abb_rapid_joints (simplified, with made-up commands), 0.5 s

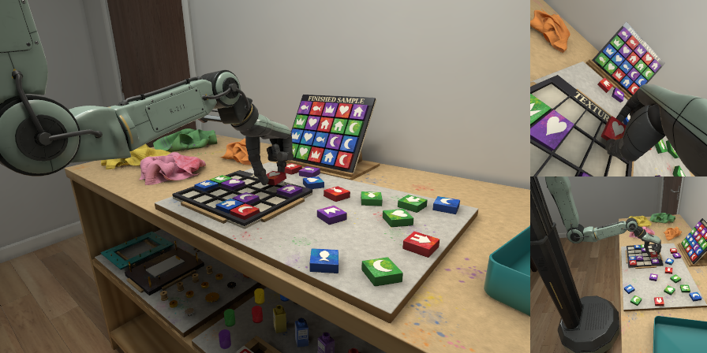R joints -3 -4 104 -7 -57 3, 581 13 72, 11 -9 -99, 99 -1 11, 25, tips 20 25 149, 20 85 150, 8 53 80, -13 50 71. Torso joints 798. Base. Camera -26 -542 348, 68 65 -33, 68 -73 -5
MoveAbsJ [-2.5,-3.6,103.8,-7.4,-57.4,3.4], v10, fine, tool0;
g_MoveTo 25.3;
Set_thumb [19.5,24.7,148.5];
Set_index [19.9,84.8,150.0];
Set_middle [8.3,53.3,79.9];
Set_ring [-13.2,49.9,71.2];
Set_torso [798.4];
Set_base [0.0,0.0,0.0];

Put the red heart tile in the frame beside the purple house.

MoveAbsJ [-2.7,-3.4,101.1,-7.8,-55.6,4.0], v40, fine, tool0;
g_MoveTo 10.2;
Set_thumb [19.7,30.1,147.8];
Set_index [20.6,79.0,149.1];
Set_middle [8.2,52.7,80.6];
Set_ring [-13.2,49.9,71.1];
